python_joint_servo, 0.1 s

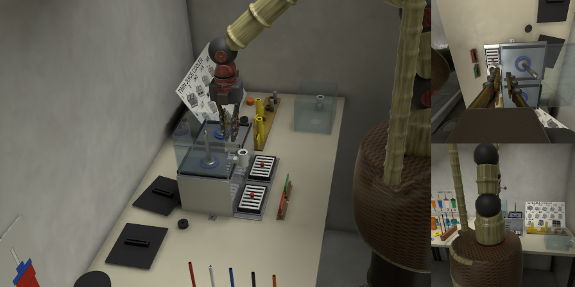R joints -46 10 29 92 0 47 -83, 417 406 284, 1 1 -100, 78 63 1, 14. Torso joints 337. Base. Camera -666 1104 1164, 70 -42 -58, -57 -82 -10
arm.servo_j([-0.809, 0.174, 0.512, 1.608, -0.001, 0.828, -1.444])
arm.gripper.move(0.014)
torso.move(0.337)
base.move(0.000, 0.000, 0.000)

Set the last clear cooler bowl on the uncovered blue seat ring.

arm.servo_j([-0.809, 0.173, 0.513, 1.610, -0.001, 0.827, -1.444])
arm.gripper.move(0.013)
